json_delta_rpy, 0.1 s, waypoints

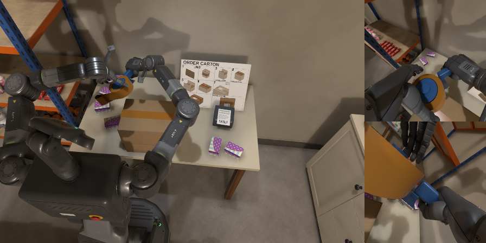R 638 -40 1133, 27 21 -94, 29 91 29, 0, tips 36 65 103, 20 35 72, 5 33 72, -9 29 69, -22 29 69. L 505 -9 1217, 22 -47 -85, -59 -76 28, 96, tips 15 23 117, 21 -116 118, 4 -117 119, -12 -117 116, -29 -114 95. Base. Camera -281 -374 2047, 57 4 -82, 8 -100 0

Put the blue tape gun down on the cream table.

{"right": {"position": {"x": -0.4, "y": 0.4, "z": 1.5}, "rotation": {"roll": -0.4, "pitch": 0.4, "yaw": 0.0}, "thumb": {"thumb_x": -1.9, "thumb_y": 9.7, "thumb_z": -6.2}, "index": {"index_x": 0.1, "index_y": 7.1, "index_z": -20.0}, "middle": {"middle_x": 0.0, "middle_y": 12.1, "middle_z": -16.0}, "ring": {"ring_x": -2.0, "ring_y": 10.1, "ring_z": -23.0}, "little": {"little_x": 0.0, "little_y": 10.0, "little_z": -24.1}}, "left": {"position": {"x": 0.9, "y": -12.0, "z": -28.0}, "thumb": {"thumb_x": 0.0, "thumb_y": 0.0, "thumb_z": 0.7}, "index": {"index_x": 0.0, "index_y": -0.1, "index_z": -0.3}, "middle": {"middle_x": 0.0, "middle_y": 0.6, "middle_z": 0.1}, "ring": {"ring_x": -0.1, "ring_y": 0.2, "ring_z": 0.1}, "little": {"little_x": 0.0, "little_y": -0.2, "little_z": 0.0}}, "base": {"forward": 0.4, "left": -0.2, "turn_left": 0.0}}
